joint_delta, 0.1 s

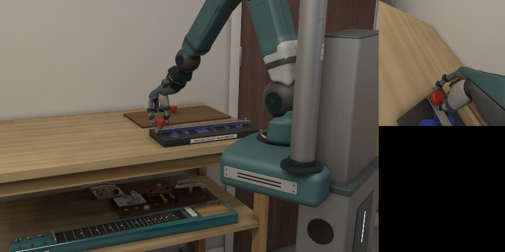R joints 10 12 130 1 0, 523 -66 70, 0 0 -100, 98 -17 0, 4, tips 1 32 124, 31 58 125, 6 44 69. Torso joints 581. Base. Camera -416 1090 454, 56 -79 -26, -81 -58 1

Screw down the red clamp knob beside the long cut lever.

R501499501500499496t509502500i493497498m500500499 B500500500
